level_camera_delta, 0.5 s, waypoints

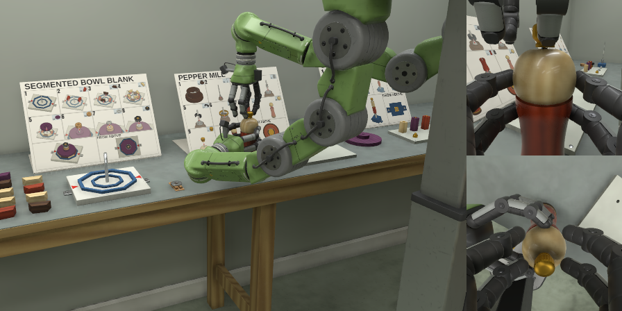R 42 411 1528, 0 100 0, 53 0 85, 34, tips 18 -25 146, 18 25 147, -18 24 147, -18 -24 147. L 56 475 1517, 56 -14 82, 83 0 -56, 49, tips 19 32 146, 18 -33 146, -18 -29 146, -18 29 146. Base. Camera 603, 1 34 94, 100 -2 0

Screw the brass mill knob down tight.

R500500480500371500499t500501500i500500500m500500500r500500500 L501502500499500500486t500473491i501541482m501535486r501466486 B501500500
